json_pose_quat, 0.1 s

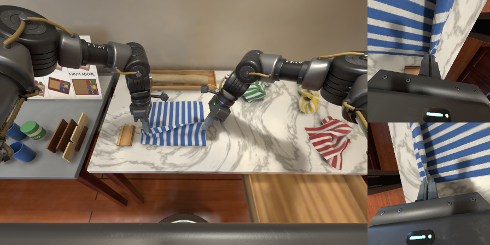R 512 -85 890, -27 47 -84, 95 0 -30, 2. L 503 153 886, -30 -1 -95, -95 -1 30, 3. Base. Head 0 54. Camera 123 0 1458, 58 0 -81, 0 -100 0
{"right": {"position": [0.512, -0.085, 0.890], "rotation": [0.276, -0.704, -0.652, -0.064], "gripper": 0.002}, "left": {"position": [0.503, 0.153, 0.886], "rotation": [0.109, 0.702, -0.696, -0.105], "gripper": 0.003}, "base": [0.000, 0.000, 0.000], "head": [0.001, 0.950]}

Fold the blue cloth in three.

{"right": {"position": [0.522, -0.084, 0.882], "rotation": [0.280, -0.704, -0.650, -0.058], "gripper": 0.000}, "left": {"position": [0.512, 0.154, 0.878], "rotation": [0.116, 0.701, -0.695, -0.111], "gripper": 0.006}, "head": [0.004, 0.950]}
